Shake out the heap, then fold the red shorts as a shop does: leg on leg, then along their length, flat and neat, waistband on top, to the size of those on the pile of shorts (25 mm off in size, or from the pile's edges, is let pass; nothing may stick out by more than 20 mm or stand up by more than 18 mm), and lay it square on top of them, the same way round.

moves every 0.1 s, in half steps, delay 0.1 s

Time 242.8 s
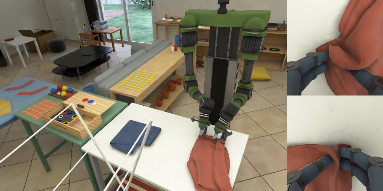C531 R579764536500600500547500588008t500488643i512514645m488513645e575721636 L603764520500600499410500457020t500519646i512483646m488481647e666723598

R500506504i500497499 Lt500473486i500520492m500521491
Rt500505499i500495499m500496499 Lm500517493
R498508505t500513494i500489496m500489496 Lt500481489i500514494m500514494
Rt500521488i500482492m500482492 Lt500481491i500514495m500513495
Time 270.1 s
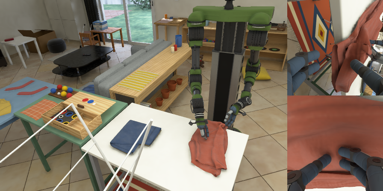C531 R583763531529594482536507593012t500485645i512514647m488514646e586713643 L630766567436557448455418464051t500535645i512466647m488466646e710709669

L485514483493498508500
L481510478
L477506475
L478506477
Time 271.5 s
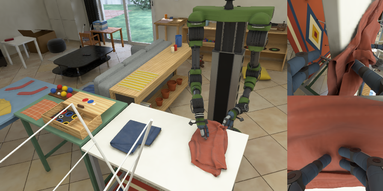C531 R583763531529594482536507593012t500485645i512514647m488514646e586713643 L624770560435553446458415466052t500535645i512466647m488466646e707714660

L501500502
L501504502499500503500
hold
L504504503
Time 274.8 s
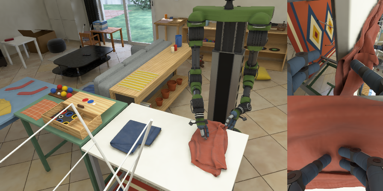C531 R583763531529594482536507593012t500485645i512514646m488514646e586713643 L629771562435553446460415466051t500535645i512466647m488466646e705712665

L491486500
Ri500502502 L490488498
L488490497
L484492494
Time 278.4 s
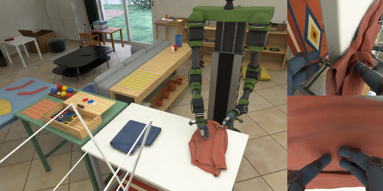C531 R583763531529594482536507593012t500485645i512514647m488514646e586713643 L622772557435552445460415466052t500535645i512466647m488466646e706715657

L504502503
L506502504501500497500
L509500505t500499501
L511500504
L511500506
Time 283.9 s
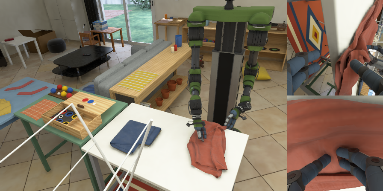C531 R578763528529594482540505591011t500485645i512511645m488514646e584711639 L628767560435553446459415466052t500535645i512466647m488466646e705712665

L489486496
Ri500505503 L486492493
L483496488
Ri500505503 L483500488
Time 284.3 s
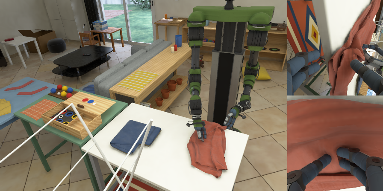C531 R578763528529594482540506591011t500485646i512511645m488514646e584711639 L626765559435553446459415466052t500535645i512466647m488466646e706712664

R500512504i500506503 L489506490
L494512496
Ri500507503 L497518499
Ri500507504 L498520501
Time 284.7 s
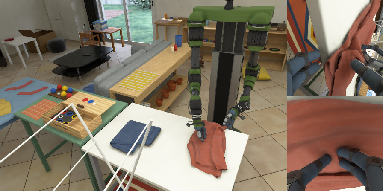C531 R578763528529594482540506591011t500485646i512512646m488514646e584711639 L624765557435553446459415466052t500535645i512466647m488466646e706714662

Ri500508504 L498522501
L500520500
R500512504i500509504 L500520500
L500518500
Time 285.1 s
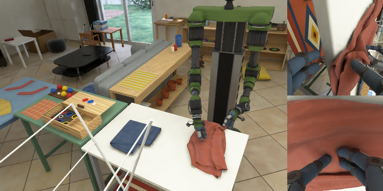C531 R578763528529594481540506591011t500485645i512512646m488514646e584711639 L624769557435553446459415466052t500535645i512466647m488466646e705714660

Ri500509504 L500516500
Ri500510504
hold
R501512506
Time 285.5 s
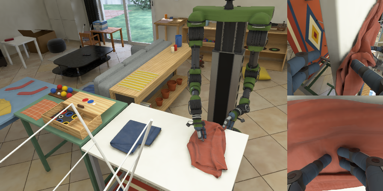C531 R578763528529594481540506591011t500485645i512512646m488514646e584711639 L624771557435553446459415466052t500535645i512466647m488466646e704715659

Ri500511504
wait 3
Ri500512504 L499502503
hold
hold
Ri500513504
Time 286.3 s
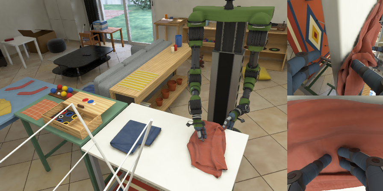C531 R578763528529594481540506591011t500485645i512513646m488514646e584711639 L624772557435553446459415466052t500535645i512466647m488466646e705715659

L500500500
hold
R501512506i500513504 L501500502
L502502504
Ri500513504 L505502506
Ri500513504 L508500507
L509500509
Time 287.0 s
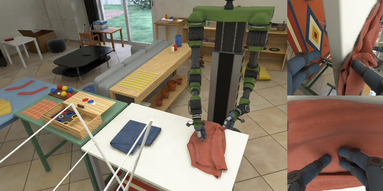C531 R578763528529594481540506591011t500485645i512513646m488514646e584711639 L625772557435553446459415466053t500536645i512466647m488466646e704715659

Rt500499500i500514504 L509500509
L509502509
L509502509
L508502507
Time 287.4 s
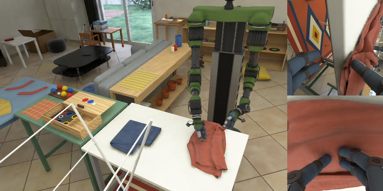C531 R577763528529594481540506591012t500485645i512514647m488514646e584711639 L626772559435553446459415466053t500536645i512466647m488466646e704714661

L508502507t500499500
L507502506
L505500506t500498500
L504500505
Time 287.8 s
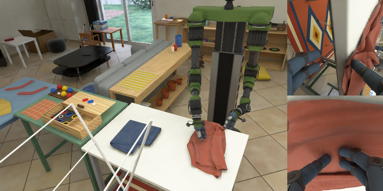C531 R577763528529594481540506591013t500484646i512514647m488514646e584711639 L627772560435553446459415466053t500536645i512466647m488466646e704714662

hold
L501500502
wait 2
L501490502
Ri500512503 L504482503
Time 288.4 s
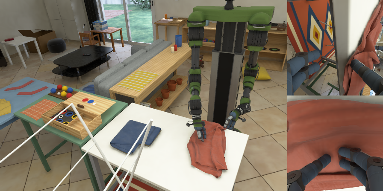C531 R577763528529594481540506591013t500484646i512514647m488514646e584711639 L628772560435553446459415466052t500535646i512466647m488466646e704713663

L507476506501500502500
L511474508t500501500
Ri500512504 L515476513t500501500
L518478516
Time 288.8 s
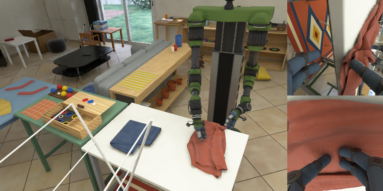C531 R577763528529594481540506591013t500484645i512515646m488514646e584711639 L629769561434553446459415466051t500535645i512466647m488466646e704712666

L521482521
L517488518
hold
hold
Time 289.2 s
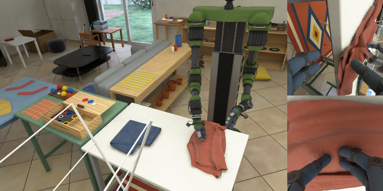C531 R577763528529594481540506591013t500484645i512515646m488514646e584711639 L632766563434553446459415466052t500535645i512466647m488466646e703710670

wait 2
Ri500511504
R503510507
R506508508i500511505
R508508512
R510508513
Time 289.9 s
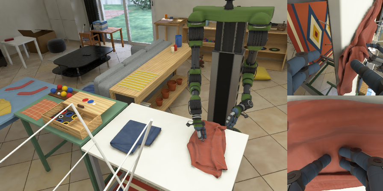C531 R578763528528594481540506591013t500484645i512515647m488514646e584711639 L632766564434553446459415466052t500535645i512466647m488466646e703710670

R513510514
R514510516i500510503
R514510516
R514508516
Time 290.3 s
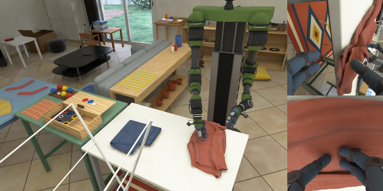C531 R579763529529594481540506591013t500484646i512515648m488514646e585712641 L632766564434553446459415466052t500535645i512466647m488466646e703710670

R513508514
R513508514
R512508512i500510502
R511508510
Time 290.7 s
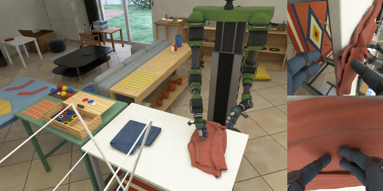C531 R580763530528594482540506591013t500484646i512515648m488514646e586713642 L632766564434553446459415466052t500535645i512466647m488466646e703710670

hold
hold
R505506506i500509503
hold
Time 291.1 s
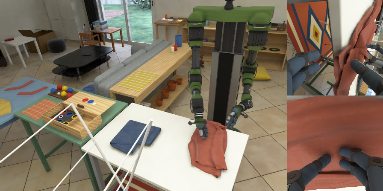C531 R581763531529594482540506591013t500484646i512515647m488514646e586713643 L632766564434553446459415466052t500535645i512466647m488466646e703710670

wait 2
R502498504i500508502
R502496504
R500490504
R500484504i500506502
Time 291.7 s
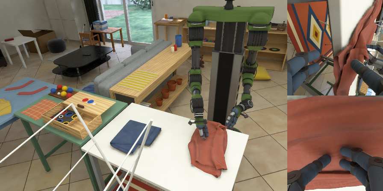C531 R582762531529594482540505591015t500484646i512518648m488514646e586713643 L632766564434553446459415466052t500535645i512466647m488466646e703710670

R500480504i500503501
R500480504i500500501
R499484503i500495499
Ri500493498
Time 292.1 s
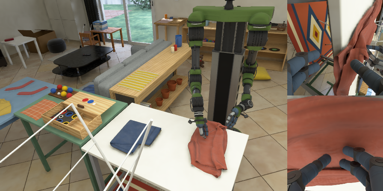C531 R582760532529594482540505591016t500484646i512521649m488514646e586713643 L632766564434553446459415466052t500535645i512466647m488466646e703710670

hold
hold
R501498502
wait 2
R504502500
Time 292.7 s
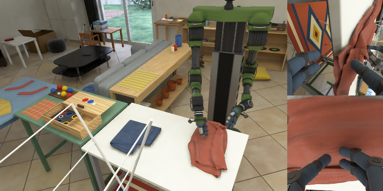C531 R581759532529594482540505591013t500484646i512515647m488514646e586713643 L632766564434553446459415466052t500535645i512466647m488466646e703710670

R506506499
R510512498
R512514497
R514514496
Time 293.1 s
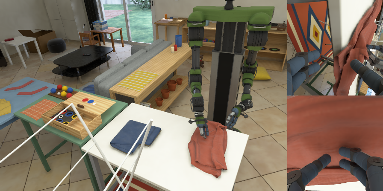C531 R582760531529594482540505591013t500484646i512515647m488514646e586713643 L632766564434553446459415466052t500535645i512466647m488466646e703710670

R512512497
R508508498
hold
hold
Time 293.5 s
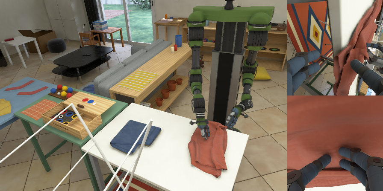C531 R584762531529594482540505591013t500484646i512515647m488514646e587713643 L632766564434553446459415466052t500535645i512466647m488466646e703710670

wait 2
R501502502
R501504502i500499500
R501508502
R501508502
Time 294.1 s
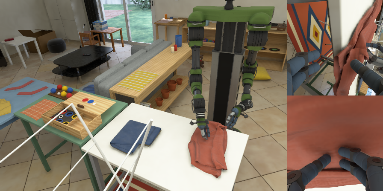C531 R584763531529594482540505591012t500484646i512513646m488514646e587713643 L632766564434553446459415466052t500535645i512466647m488466646e703710670

R501510502
R501508502i500501500
hold
Ri500502501
Ri500502502
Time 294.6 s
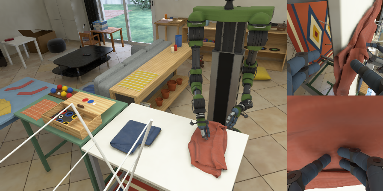C531 R584763531529594482540505591012t500484646i512513645m488514646e587713642 L632766564434553446459415466052t500535645i512466647m488466646e703710670

hold
Ri500503502
Ri500503502
hold
Ri500504503
B499500500
B492500500
B482500500
Ri500506503 L502498504 B477500500
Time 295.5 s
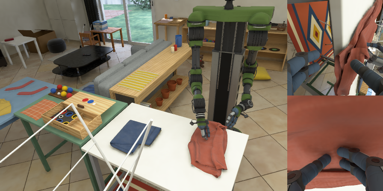C531 R585763532529594482540505591010t500484646i512509645m488514646e589713645 L633767566434553447459415466052t500535645i512466647m488466646e705710673

Ri500510504 B483500500
R503504507t500501500i500511504
Ri500510503
Ri500508502
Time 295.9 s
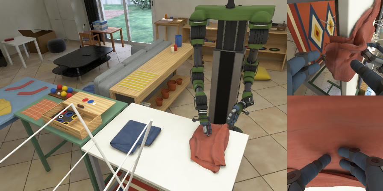C531 R589763538528594481540506591013t500485646i512515647m488514646e591713649 L637766571434553446460415466052t500535645i512466647m488466646e707710677

hold
Ri500502501
Ri500500501
Ri500499501
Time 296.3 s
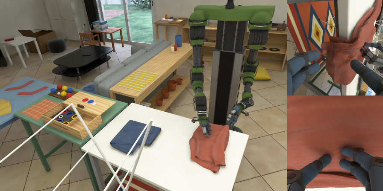C531 R588763537529594482540505591014t500485646i512518647m488514646e591713648 L636766570434553446459415466052t500535645i512466647m488466646e707710676

Ri500499501
Ri500499501
Ri500499501
Ri500498500
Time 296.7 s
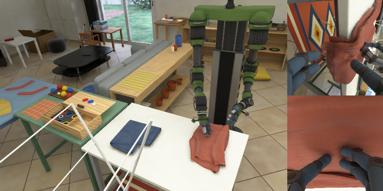C531 R588763537529594482540505591013t500485646i512517647m488514646e591713648 L636766570434553446459415466052t500535645i512466647m488466646e707710676

Ri500498500
Ri500497500
R500500500500500500500
hold
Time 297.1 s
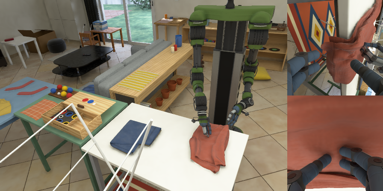C531 R588763537529594482540505591012t500485646i512515647m488514646e591713649 L636766570434553446459415466052t500535645i512466647m488466646e707710676

Ri500498500
Ri500498500
hold
hold
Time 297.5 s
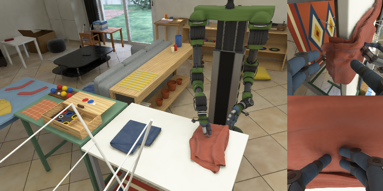C531 R588763537529594482541505591012t500485646i512515647m488514646e591713648 L636766570434553446459415466052t500535645i512466647m488466646e707710676

hold
Ri500498499
hold
Ri500498499
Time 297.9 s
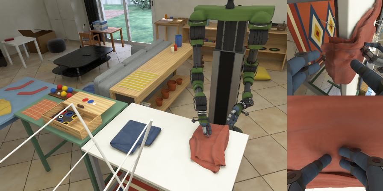C531 R588763537529594482540505591012t500485646i512514647m488514646e591713648 L636766570434553446459415466052t500535645i512466647m488466646e707710676

hold
hold
hold
hold
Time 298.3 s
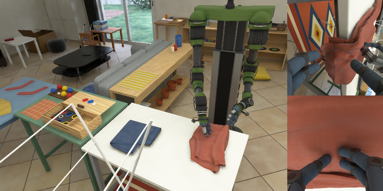C531 R588763537529594482540505591012t500485646i512514646m488514646e591713648 L636766570434553446459415466052t500535645i512466647m488466646e707710676

R498500501
R496500497 B498500500
R493500490 B494500500
R489500485 B491500500
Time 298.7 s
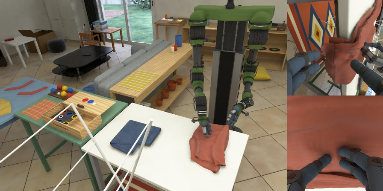C531 R588763537529594482540505591012t500485646i512513646m488514646e591713649 L636767570434553446459415466052t500535645i512466647m488466646e707710677

R486498480 B488500500
R484498475 B487500500
R483498473i500501501 B487500500
R484500475 B489500500
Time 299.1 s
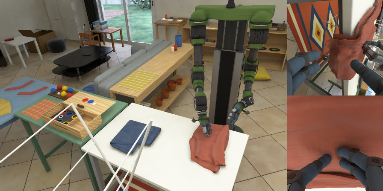C531 R589763538529594482540505591011t500485646i512512646m488514646e592711649 L639766575434553446459415466052t500535645i512466647m488466646e710710680

R485500478i500502501 B491500500
R489500485 B494500500
hold
Ri500502500
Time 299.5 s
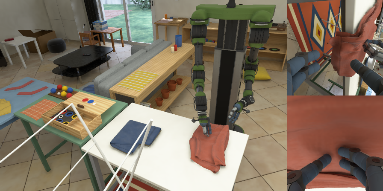C531 R588763537529594482540505591012t500485646i512514647m488514646e593708648 L641766578434553446459415466052t500535645i512466647m488466646e712710684

Ri500501500
hold
R501500502
hold
Ri500499500
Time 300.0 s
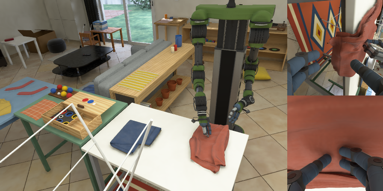C531 R588763537529594482540505591012t500485646i512515647m488514646e593708648 L641766577434553446459415466052t500535645i512466647m488466646e712710684

hold
Ri500499500
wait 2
R501498502i500498500
L501500502
L501504502
Re500510500 L501510502e500510500
Re500518500 L501516502e500518500
Re500526500 L500520500e502526499
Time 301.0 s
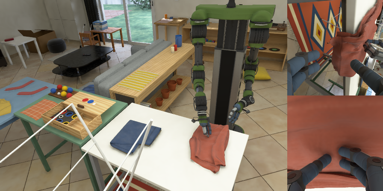C531 R588763537529594482540505591012t500485646i512514647m488514646e593708648 L641767577434553446459415466052t500535645i512466647m488466646e711710684

Re499530498 L499526503e502530499
Re499532498 L499532503e502534499
R500496500e499538498 L499538503e500540500
Re498542496 L501542502e500544500
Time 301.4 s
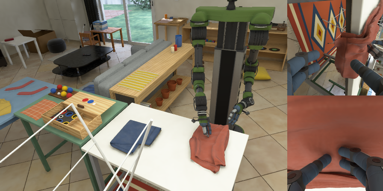C531 R588763537529594482540505591012t500485646i512514647m488514646e593714648 L641772577434553446459415466052t500535645i512466647m488466646e712716684

Re500546496 L500546500e500548500
Re499548494 L500550500e500552500
Re499550494 L501554502e500556500
Re498552492 L501556502e500558500
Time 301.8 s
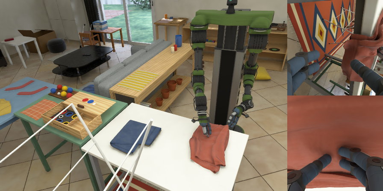C531 R588763537529594482540505591012t500485646i512514647m488514646e593722648 L641779577434553446459415466052t500535645i512466647m488466646e712724684

Ri500499499e498552490 L501558502e500560500
Re497552488 L501560502e499560498
Re499550487 L501562502e499560498
Re499550487 L501562502e501560497
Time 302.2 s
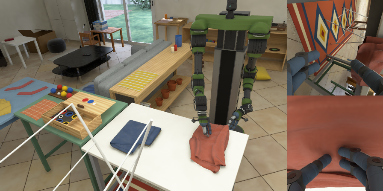C531 R588763537529594482540505591012t500485646i512514646m488514646e593730646 L641788577434553446459415466052t500535645i512466647m488466646e711733684

Re498548486 L498562501e501560497
Re498548486 L498562501e501560497
Ri500500501e497548484 L499560503e501560497
Re497546484 L501558502e500560500
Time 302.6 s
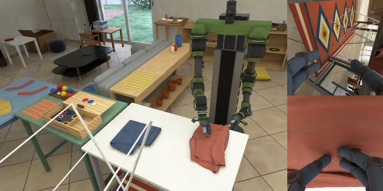C531 R588762537529594482541505591012t500485646i512513646m488514646e593735645 L641797577434553446460415466052t500535645i512466647m488466646e711740683

R499500503e496546482 L501556502e500558500
Ri500501500e496544482 L501552502e501558502
Re496544482 L501548502e502556504
Re498540481 L501544502e502552504
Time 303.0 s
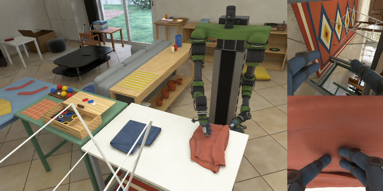C531 R588763537529594482540505591012t500485646i512513647m488514646e592744642 L641807577434553446459415466052t500535645i512466647m488466646e712751683

Re497534484 L500540500e501546502
Re498528486 L500536500e500538500
Re499522487 L500530500e499532498
R501500502 L501524502e500526500
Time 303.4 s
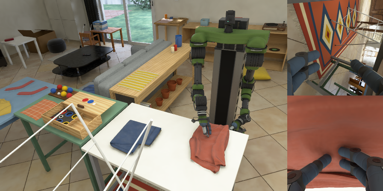C531 R588763537529594482540505591012t500485646i512514647m488514646e592749639 L641813577434553446459415466052t500535645i512466647m488466646e712757684

L499518503e500518500
L499512503e502512499
hold
hold
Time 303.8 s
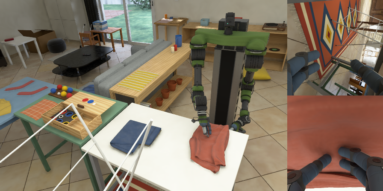C531 R588763537529594482540505591012t500485646i512514647m488514646e592751638 L641816577434553446459415466052t500535645i512466647m488466646e712760684

hold
L492498497497498504500t500498500i500502500m500501500
L482494495494496507500t500497500i500503500m500502500
L474492492489492510500t500487497i500510498m500510498
